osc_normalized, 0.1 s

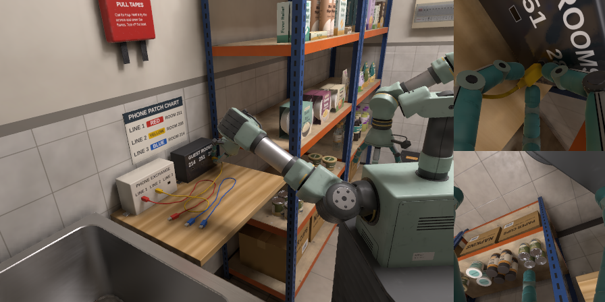R 313 -8 115, 0 0 -100, 0 100 0, 142, tips 0 -82 147, 71 41 147, -71 41 147. L 588 568 61, 37 60 -70, 40 58 71, 21, tips 0 24 146, 17 -5 145, -14 -4 143. Base. Camera -623 483 600, 92 3 -39, 1 -100 -6

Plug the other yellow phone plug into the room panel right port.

[-0.002, 0.001, 0.001, 0.000, 0.000, 0.000, -1.00, 0.000, 0.000, 0.000, 0.000, 0.000, 0.000, 0.000, 0.000, 0.000, -0.005, -0.008, 0.000, -0.004, -0.002, -0.008, 0.71, 0.000, 0.000, 0.000, 0.000, 0.000, 0.000, 0.000, 0.000, 0.000, 0.000, 0.000, 0.000]
